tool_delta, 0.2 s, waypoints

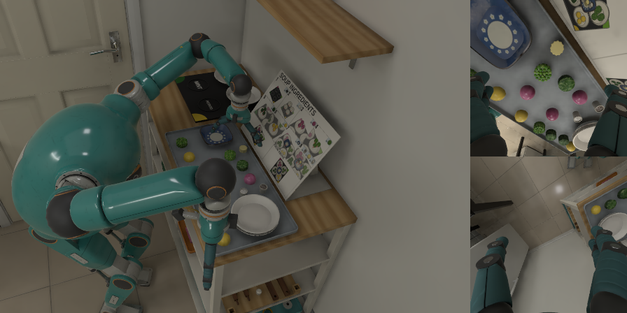R 1 727 455, 0 100 0, 10 0 100, 126, tips 0 -75 146, 12 74 147, -12 74 147. L 70 938 1076, 0 100 1, 92 0 -40, 126, tips 0 93 133, 12 -92 135, -12 -92 135. Base. Camera 1039, 5 69 72, 100 -7 0

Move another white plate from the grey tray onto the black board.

R500500500500500500500 L456532500500500500500t500499501i500501500m500499500 B500500500
